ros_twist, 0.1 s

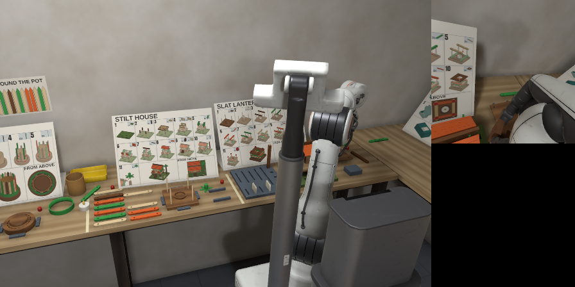R 555 -352 175, 17 17 -97, 74 -68 1, 10, tips 21 44 176, 22 87 178, 9 64 89, -14 60 80, -31 59 73. Base. Camera -648 489 871, 85 -25 -46, -28 -96 -1

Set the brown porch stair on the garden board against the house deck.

twist: {linear: {x: -0.161, y: 0.085, z: 0.009}, angular: {x: -0.02, y: -0.08, z: -0.72}}
gripper: {position: 0.000}
thumb: {thumb_x: 0.000, thumb_y: 0.000, thumb_z: 0.000}
index: {index_x: 0.000, index_y: 0.000, index_z: 0.000}
middle: {middle_x: 0.000, middle_y: 0.000, middle_z: 0.000}
ring: {ring_x: 0.000, ring_y: 0.000, ring_z: 0.000}
little: {little_x: 0.000, little_y: 0.000, little_z: 0.000}
cmd_vel: {linear: {x: 0.000, y: 0.000}, angular: {z: 0.00}}
